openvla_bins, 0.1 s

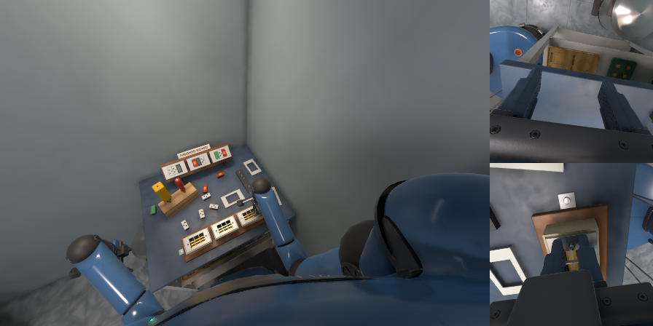R 62 235 819, 0 63 78, 48 68 -55, 20. L -472 393 656, 0 63 78, -44 -70 56, 72. Base. Camera 851, 0 -63 -78

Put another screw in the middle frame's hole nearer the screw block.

127 122 126 128 128 128 54 128 128 128 128 128 128 196 128 128 128
